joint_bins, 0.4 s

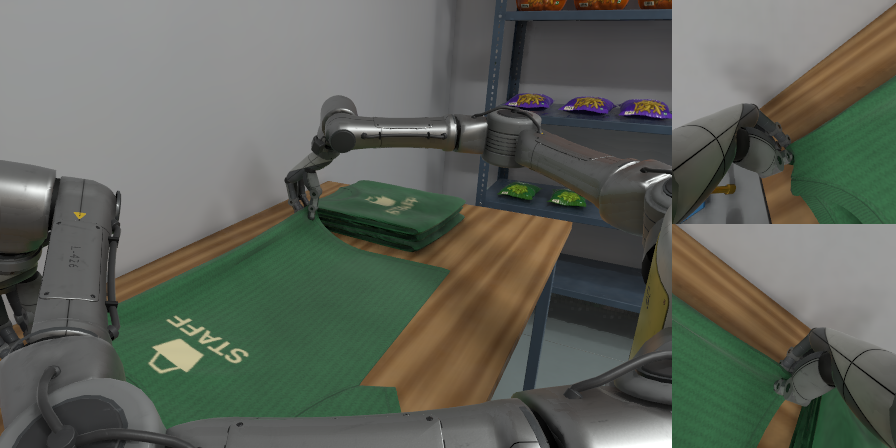R joints 82 60 -72 79 80 -69 38, 790 -339 76, -18 0 -98, 98 0 -18, 0, tips 18 44 133, 24 61 135, 6 61 134, -11 56 131. L joints 73 49 -49 78 64 -85 38, 796 287 85, -17 0 -99, -99 0 17, 0, tips 19 -53 131, 27 -63 136, 6 -59 135, -11 -55 131. Torso joints 523. Base. Camera 164 565 475, 49 -80 -36, -85 -52 0

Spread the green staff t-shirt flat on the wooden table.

128 107 126 90 135 125 109 0 128 128 128 128 128 128 128 128 128 128 128 128 135 110 121 87 131 133 108 0 128 128 128 128 128 128 128 128 128 128 128 128 128 128 128 128
